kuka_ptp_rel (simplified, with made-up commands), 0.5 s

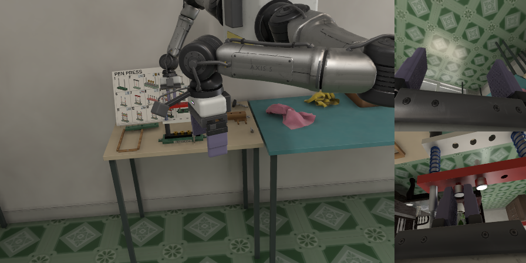R joints 45 97 -105 101 -48 30 -110, 212 -546 976, 12 41 -91, -96 27 0, 14. L joints 69 90 -64 130 93 -93 41, 340 420 1259, 0 0 -100, 0 -100 0, 94. Torso joints 552. Base. Camera 545 1091 1628, -23 -86 -45, -95 30 -8

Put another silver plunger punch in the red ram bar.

R: PTP_REL {A1 -0.13, A2 -0.64, A3 -0.43, A4 -0.68, A5 0.83, A6 -0.37, A7 -0.85}
R: GRIP(25.4)
